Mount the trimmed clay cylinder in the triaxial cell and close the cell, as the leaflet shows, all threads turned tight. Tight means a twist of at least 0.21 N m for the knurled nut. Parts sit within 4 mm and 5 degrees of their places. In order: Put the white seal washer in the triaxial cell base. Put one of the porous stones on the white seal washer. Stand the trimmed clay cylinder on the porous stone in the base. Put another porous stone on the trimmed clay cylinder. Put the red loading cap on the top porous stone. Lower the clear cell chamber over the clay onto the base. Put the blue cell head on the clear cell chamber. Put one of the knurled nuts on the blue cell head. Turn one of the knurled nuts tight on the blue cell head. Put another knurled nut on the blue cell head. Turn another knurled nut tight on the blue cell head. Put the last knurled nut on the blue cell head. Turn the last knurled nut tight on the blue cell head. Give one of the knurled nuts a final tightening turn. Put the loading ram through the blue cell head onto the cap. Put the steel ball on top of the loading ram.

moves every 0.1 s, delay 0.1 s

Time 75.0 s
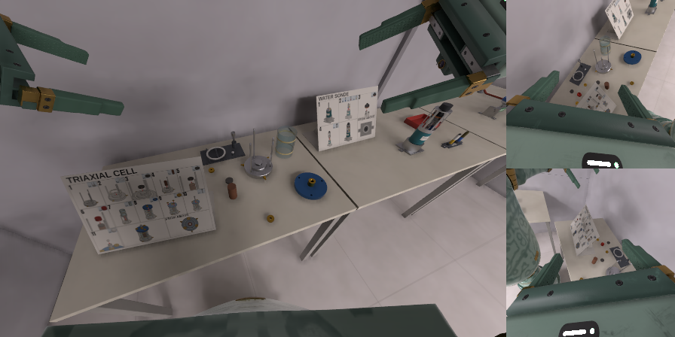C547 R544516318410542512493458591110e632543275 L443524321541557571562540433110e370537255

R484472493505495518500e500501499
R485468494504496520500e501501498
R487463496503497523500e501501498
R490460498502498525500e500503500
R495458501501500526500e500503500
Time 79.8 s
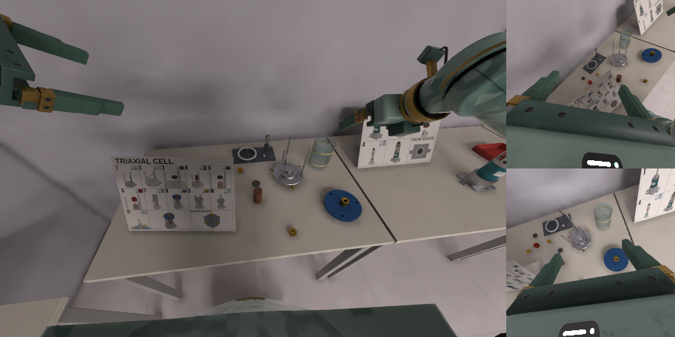C547 R572557345496574567600500506110e631548275 L443524321541557571562540433110e369537255

B518496575
B519496578
B520496579
B520496580
B519497580
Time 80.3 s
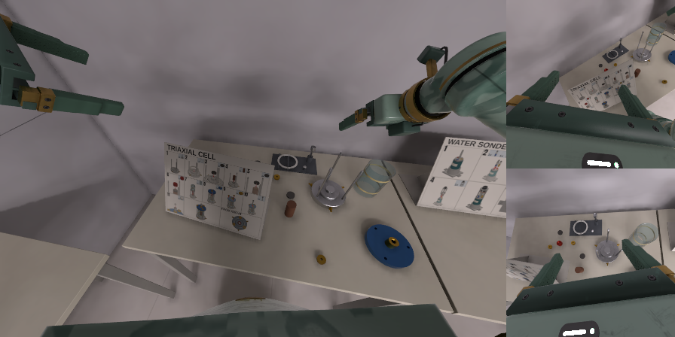C547 R572557345496574567600500506110e629548280 L443524321541557571562540433110e369537252

B519497579
B519496577
B518496574
B516497570
B515497565
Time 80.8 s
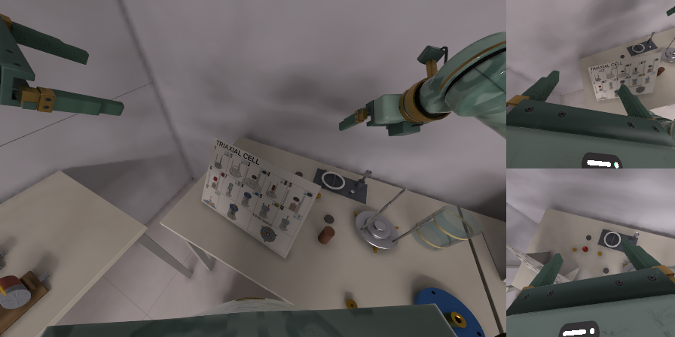C547 R572557344496574567600500506110e631548275 L443524321541557571562540433110e370537255

B515497559
B513497553
B511497547
B510498540
B508498532
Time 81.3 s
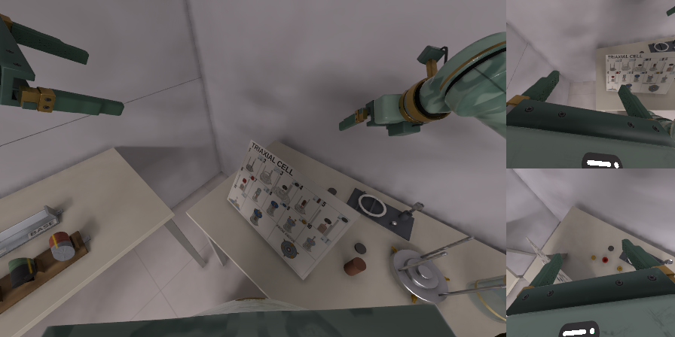C547 R572557344496575567600500506110e631548275 L443524321541557571562539432110e370537254

B505499523
B503499514
B502499506
hold
hold
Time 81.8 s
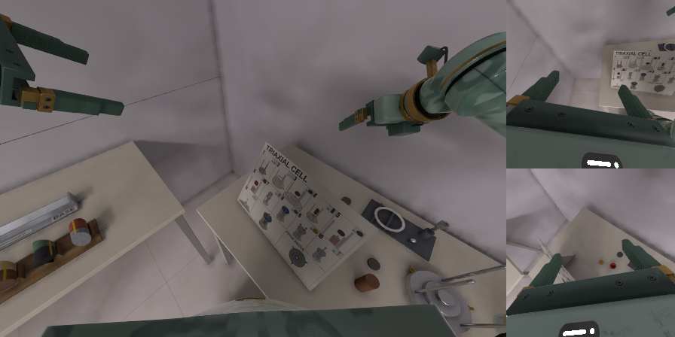C547 R572556344496574567600500506110e631548275 L443524321541557571562540433110e370537255

hold
hold
hold
hold
R510514497497504500500
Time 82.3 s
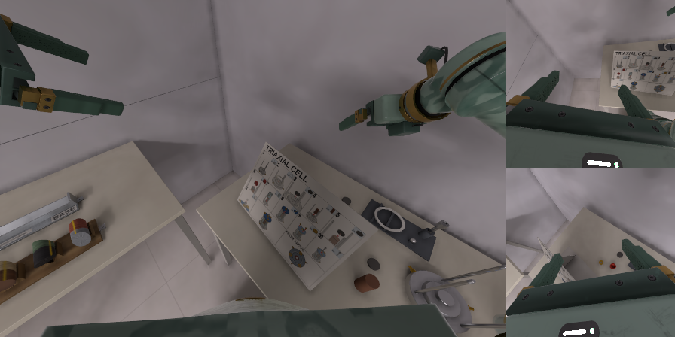C547 R572557344496574567600500506110e631548275 L443524321541557571562540433110e370537255

R522529495493508501500
R531539493490511501500
R536547491488514501500
R538550491488515502500
R538550491488514502500
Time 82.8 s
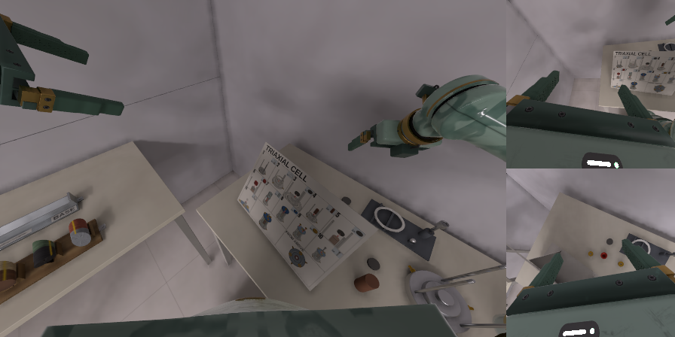C547 R587576342506585553599501486110e635549267 L443524321541557571562540433110e370537255

R537550490488514502500
R537550490489514503500
R536549490489514504500
R536549490489514504500
R536548491490513505500
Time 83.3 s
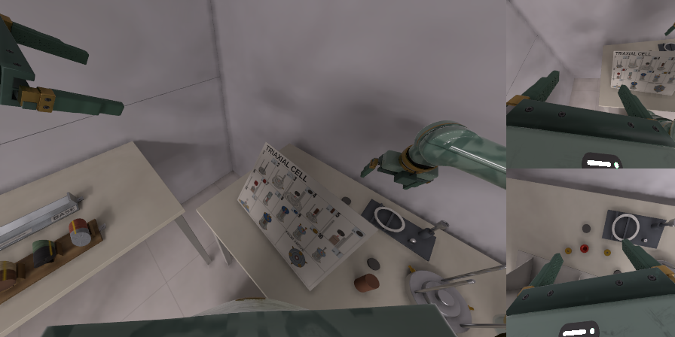C547 R608605337512595530591501460110e638549259 L443524321541557571562540433110e370537255

R535549491490513505500
R535549491491513505500
R535548491492512505500
R534547491492512505500
R532546492493511506500
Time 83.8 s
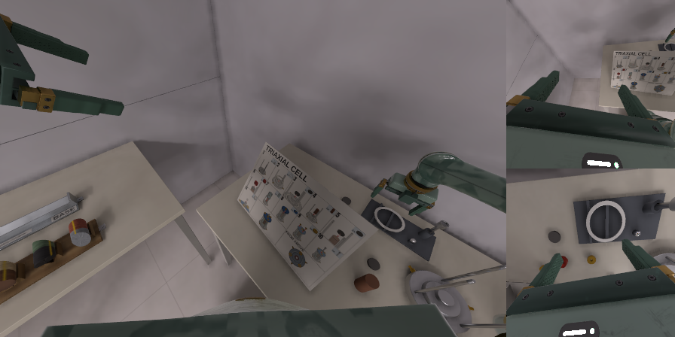C547 R628633333506599509579501438110e637556259 L443524321541557571562540433110e370537255

R526538494495509505500
R519526496496507503500
R511515498498504501500
R505507500500502500500
hold
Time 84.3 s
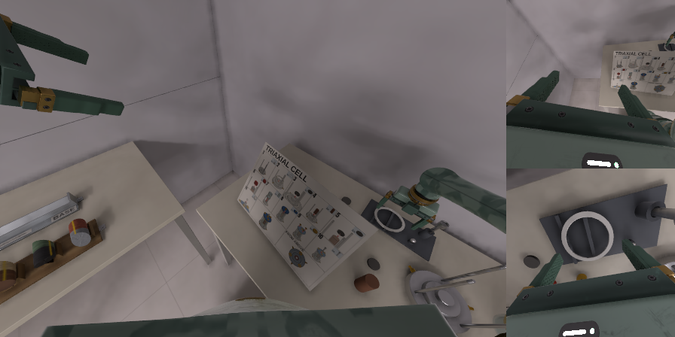C547 R639649330500600500570500428110e631565263 L443524321541557571562540433110e370537255

R500500500500500500500
hold
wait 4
R495506498
R490513495
R490516495
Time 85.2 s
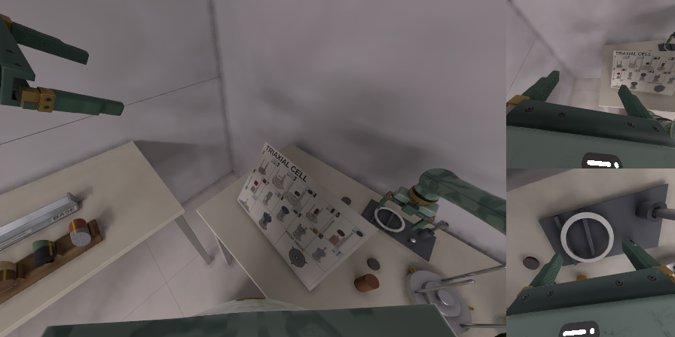C547 R638650330500600500569500428110e631566264 L443524321541557571562540433110e370537255

R492515497
R499511501
R504508504
R507503506
R508500507
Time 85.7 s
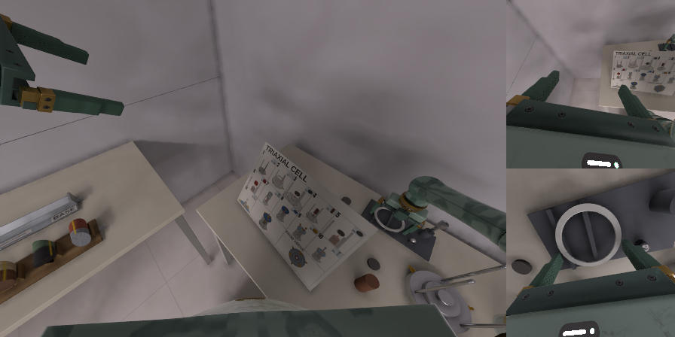C547 R636658330500600500569500428110e628570265 L443524321541557571562540433110e370537255

R506499506
R504500504
hold
hold
R500499499500500500460
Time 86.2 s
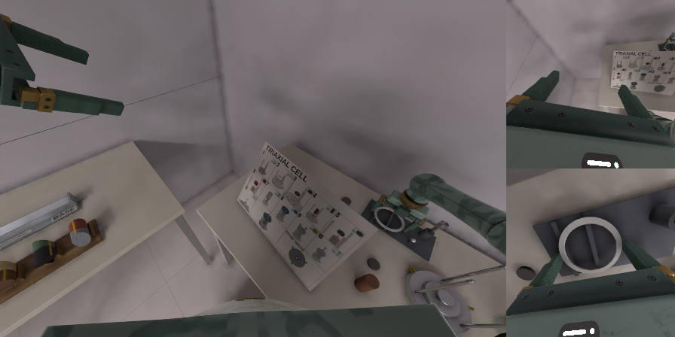C547 R639658332500600500569500428110e626572268 L443524321541557571562540433110e370537255

R500499499500500500460
R500500500500500500460
R500500500500500500490
R500499500500500500490
R500499500500500500490
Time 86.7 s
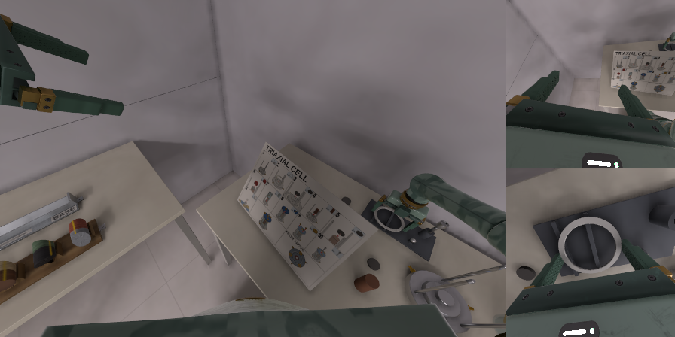C547 R639658332500600500569500428107e626572268 L443524321541557571562540433110e370537255

hold
R500500499
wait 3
R500487500
R500473498500501500500
R500460492500503500500
R500452486500505500500
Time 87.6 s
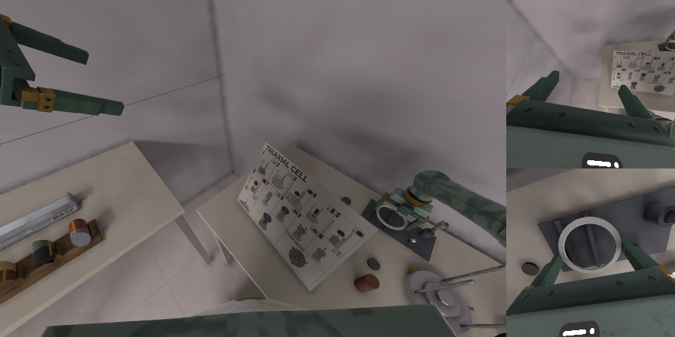C547 R639652332500600500569500427107e629568265 L443524321541557571562540433110e370537255

R500446483500506501500
R500444482499506501500
R500444482499506501500
R500444482499507501500
R500446478499509501500
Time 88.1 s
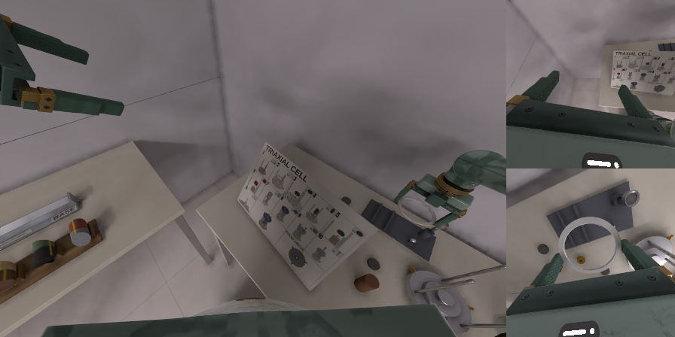C547 R639623323501600501561500421107e640547253 L443524321541557571562540433110e370537255

R500451472499512501500
R500468460499520501500
R501485447500527501500e494445464
R501494441500530500500e489449461
R501498440500531500500
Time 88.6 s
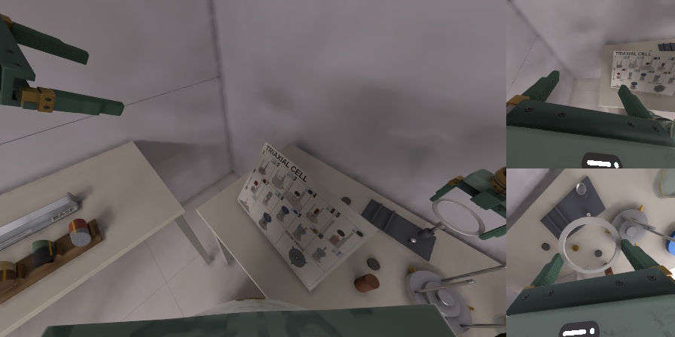C547 R640603307500600500538500407107e641520236 L443524321541557571562540433110e370537255

R501501442500529501500
R500503445499525501500
R500504456499518501500
R500504469500512500500
R501503481500507500500
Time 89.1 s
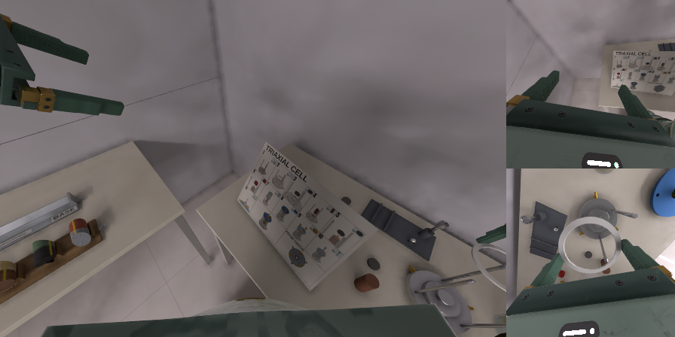C547 R641604275500600500484500401107e633502220 L443524321541557571562540433110e370537255

R501501490499503500500
hold
hold
hold
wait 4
R500506498500501500500
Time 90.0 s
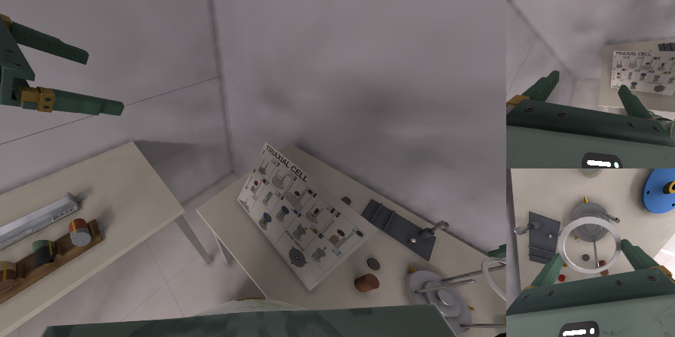C547 R641605269500600500478500403107e631500218 L443524321541557571562540433110e370537255

R500514496
R500524497
R501532498
R501538499
R500540500
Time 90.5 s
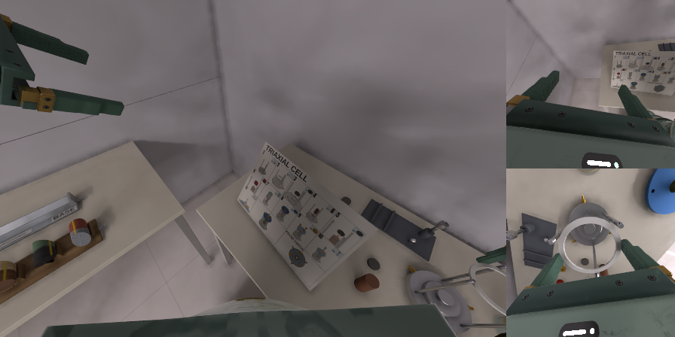C547 R641615268500600499477499403107e635505221 L443524321541557571562540433110e370537255

R500540500
R500540499
R500540499
R501538499
R500531500
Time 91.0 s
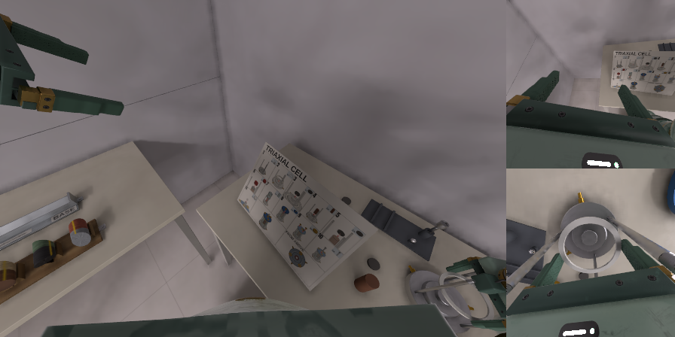C547 R641638268499600499477499403107e641520232 L443524321541557571562540433110e370537255

R500523500
R500514500
R500507499
hold
hold
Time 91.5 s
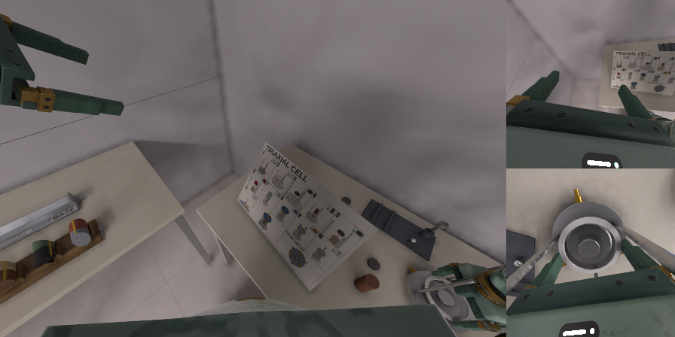C547 R641650268500600500477500403107e642529237 L443524321541557571562540433110e370537255

hold
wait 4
R500505501
R500510502
R500511501
R500510500
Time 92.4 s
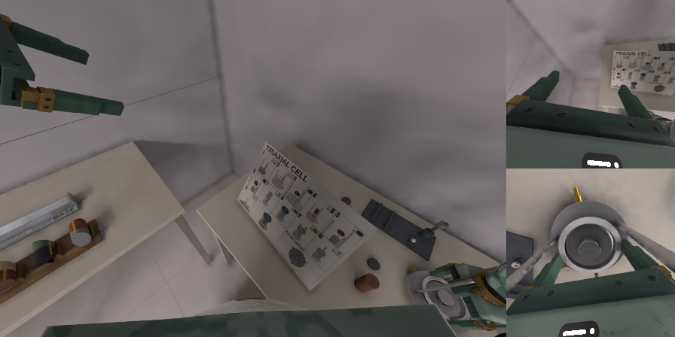C547 R641652269500600500477500403107e642531238 L443524321541557571562540433110e370537255

R500508500
R500506500
hold
hold
hold
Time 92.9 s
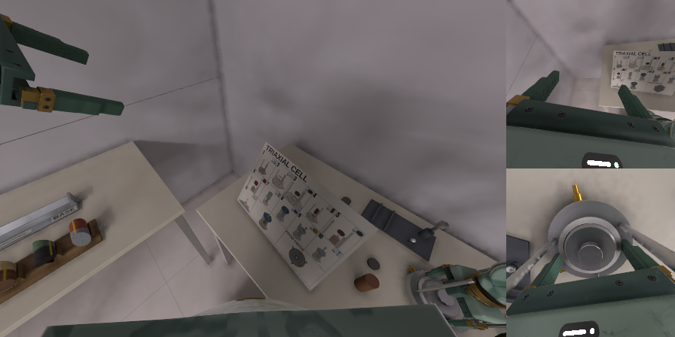C547 R641656269500600501477500403107e643534239 L443524321541557571562540433110e370537255

R500502500499500500510
hold
hold
hold
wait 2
R500492500
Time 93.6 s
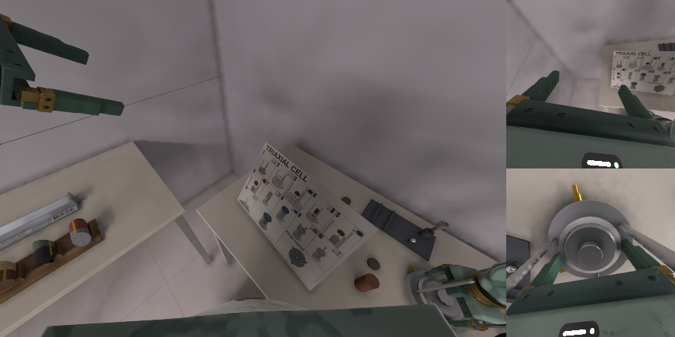C547 R641656269500600501477501403109e643534239 L443524321541557571562540433110e370537255

R500482500
R499469499e498477484
R499458499e496470479
R499453500e494466478
R500453500
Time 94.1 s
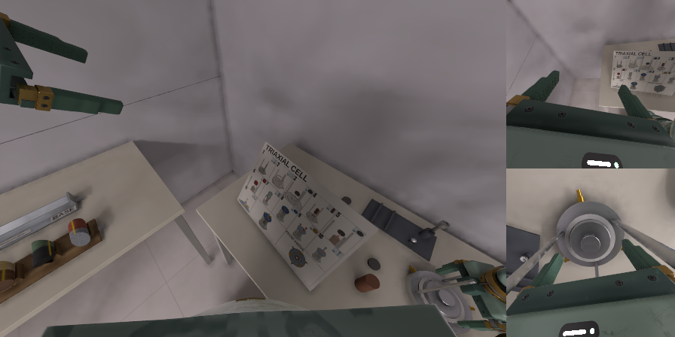C547 R641642269500600500477500403110e642524233 L443523321541557571562540433110e370536255

R500454500
R500454500
R499453501
R499455503
R502465515500497501500
